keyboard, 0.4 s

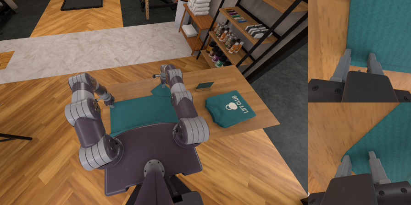R 87 851 632, 0 100 0, 19 0 -98, 39. L -382 852 410, 0 100 -1, 19 -1 -98, 36. Base. Camera 869, 0 89 45, 100 0 0

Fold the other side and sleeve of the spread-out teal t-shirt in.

R> d1 f5 w1 L> d1 f4
